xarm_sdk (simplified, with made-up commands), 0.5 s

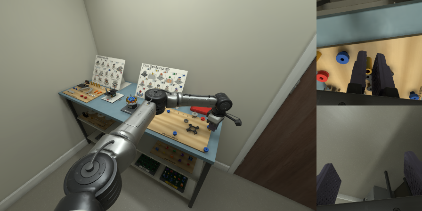R 378 -427 291, 0 0 -100, 0 -100 0, 94. L 533 552 77, 0 0 -100, -81 -58 0, 12. Base. Head 84 35. Camera 170 87 579, 9 81 -57, 99 -10 0
right.set_servo_cartesian([377.9, -427.1, 291.4, -180.0, 0.0, 0.0])
right.set_gripper_position(850)
left.set_servo_cartesian([533.0, 551.8, 77.5, -179.9, 0.0, -54.6])
left.set_gripper_position(110)
base.move(0.0, 0.0, 0.0)
head.move(84.0, 35.0)

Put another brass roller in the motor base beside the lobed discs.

right.set_servo_cartesian([377.3, -426.8, 291.9, -180.0, 0.0, 0.0])
left.set_servo_cartesian([433.4, 628.3, 112.4, -179.8, 0.2, -26.9])
left.set_gripper_position(75)
base.move(-0.1, 0.0, 0.0)
